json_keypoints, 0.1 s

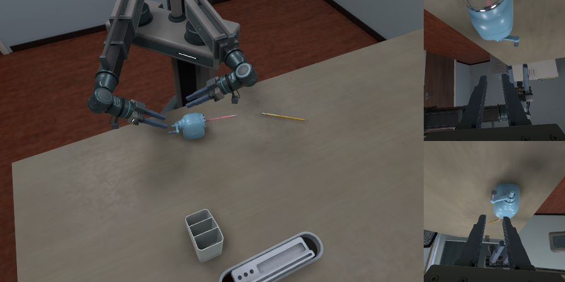R 534 250 146, -47 59 -66, -78 -62 1, 30. L 429 310 181, 40 -76 -51, 88 47 -1, 26. Camera 1070 695 958, -53 -24 -81, -42 91 0
{"right": {"points": [590.7, 179.8, 224.6, 553.5, 265.7, 145.5, 514.6, 234.9, 145.9]}, "left": {"points": [381.0, 401.5, 242.1, 449.2, 320.7, 180.8, 409.0, 299.4, 181.1]}}

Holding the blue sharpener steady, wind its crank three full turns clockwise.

{"right": {"points": [590.4, 180.3, 211.9, 553.2, 266.1, 132.6, 514.3, 235.3, 133.0]}, "left": {"points": [380.9, 401.9, 229.2, 449.0, 321.2, 167.8, 408.8, 299.8, 168.1]}}
